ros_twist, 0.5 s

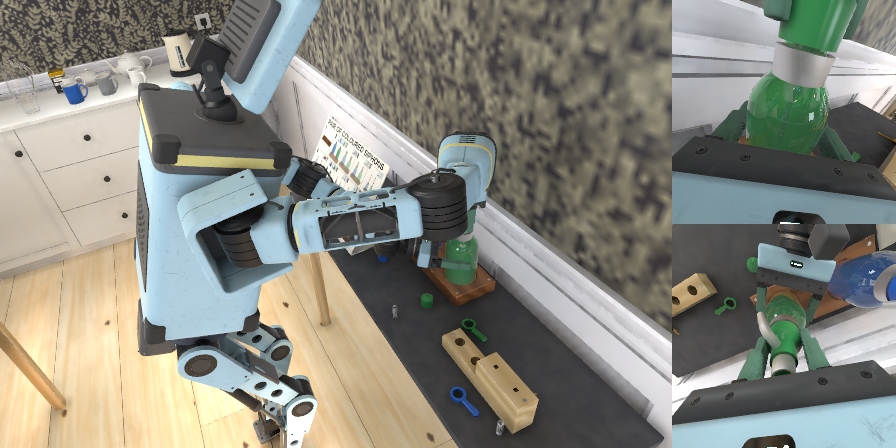R 575 -184 213, 0 0 -100, 20 98 0, 44. L 584 -190 108, 80 -59 -13, -59 -80 -2, 83. Base. Camera -18 -924 941, 26 75 -61, 91 -40 -11

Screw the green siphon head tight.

right_twist: {linear: {x: 0.000, y: 0.000, z: 0.000}, angular: {x: 0.00, y: -0.02, z: -2.07}}
right_gripper: {position: 0.034}
left_twist: {linear: {x: 0.000, y: 0.000, z: 0.000}, angular: {x: 0.00, y: 0.00, z: 0.00}}
left_gripper: {position: 0.073}
cmd_vel: {linear: {x: 0.000, y: 0.000}, angular: {z: 0.000}}
